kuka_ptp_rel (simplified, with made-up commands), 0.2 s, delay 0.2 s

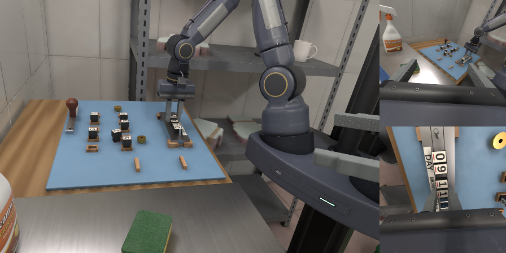R joints 78 11 41 121 -35 43 101, 280 -427 51, 0 0 -100, 91 -42 0, 23. L joints 15 14 2 117 68 69 56, 419 97 262, 22 -96 -18, -96 -25 15, 110. Torso joints 513. Base. Camera 813 219 416, -62 -66 -42, -76 64 12

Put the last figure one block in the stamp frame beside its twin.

R: PTP_REL {A1 -0.14, A2 0.19, A3 -0.09, A4 -0.02, A5 -0.22, A6 0.02, A7 0.22}
R: GRIP(18.0)
